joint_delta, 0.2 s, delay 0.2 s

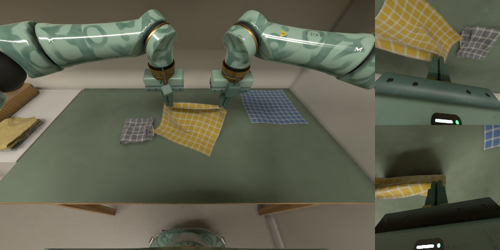R joints 113 32 -91 101 -124 109 34, 540 -125 959, 14 0 -99, 0 -100 0, 2. L joints 115 22 -95 94 -119 104 39, 546 67 959, 14 -1 -99, 0 100 -1, 2. Torso joints 225. Base. Head 0 50. Camera 194 0 1254, 64 0 -77, 0 -100 0

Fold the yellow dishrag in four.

R487489494468499488485503 L487491494470499489485498 B500500500
